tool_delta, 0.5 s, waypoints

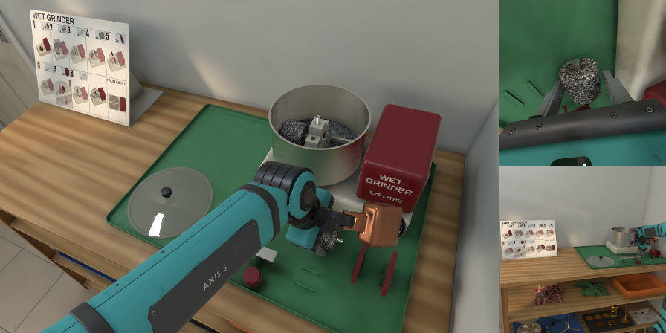R 96 630 350, 38 91 13, 44 -31 85, 66. Base. Camera 667, -8 75 66, 99 10 0

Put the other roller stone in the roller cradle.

R500500500500501500479
